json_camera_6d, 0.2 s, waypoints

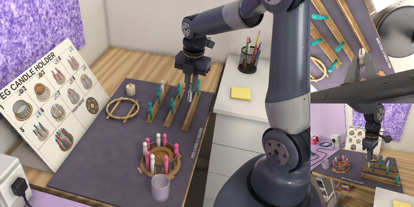R 123 -57 1063, 0 79 61, 88 29 -38, 13. Base. Camera 1567, -1 -80 -60
{"arm": {"position": [0.123, -0.057, 1.063], "rotation": [0.482, -0.538, 0.692, 0.876, 0.293, -0.383], "gripper": 0.013}, "base": [0.000, 0.000, 0.000]}

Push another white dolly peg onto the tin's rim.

{"arm": {"position": [0.107, -0.025, 1.021], "rotation": [0.527, -0.516, 0.675, 0.850, 0.316, -0.422], "gripper": 0.010}, "base": [0.000, 0.000, 0.000]}
